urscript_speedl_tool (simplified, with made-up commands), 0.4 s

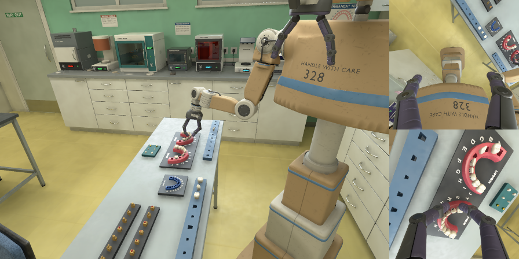R -41 592 1075, -22 97 -7, -93 -23 -27, 17, tips 0 -17 146, 0 17 147. L 274 104 594, 0 100 0, -67 0 75, 126, tips 0 75 146, 0 -74 147. Base. Camera 679, -1 46 89, 100 3 0

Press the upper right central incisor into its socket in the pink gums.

right: speedl(in_tool([-0.172, -0.205, -0.049, -0.05, -0.13, 0.56]), a=5)
right: rq_move(219)
right: set_thumb([0.000, 0.000, 0.000])
right: set_index([0.000, 0.000, 0.000])
left: speedl(in_tool([0.000, 0.001, 0.000, 0.00, 0.00, 0.00]), a=5)
left: rq_move(0)
left: set_thumb([0.000, 0.000, 0.000])
left: set_index([0.000, 0.000, 0.000])
set_base([0.000, 0.000, 0.000])
